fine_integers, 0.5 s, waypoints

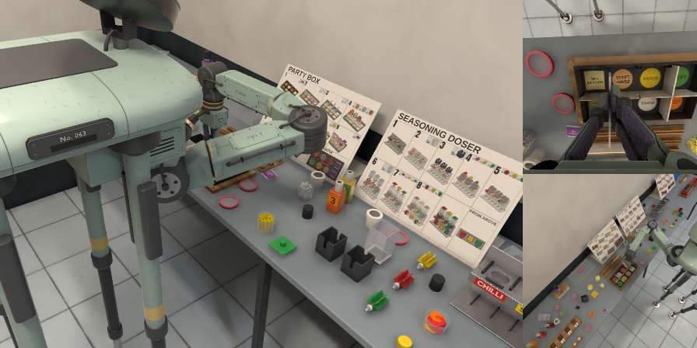R 533 230 100, 1 0 -100, 5 100 0, 2. Base. Camera -188 -750 819, 58 60 -55, 75 -66 7
53346,23018,10021,728,31348,65,212,0,0,0

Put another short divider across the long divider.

53041,22761,9061,93,31387,16,0,-5,2,1
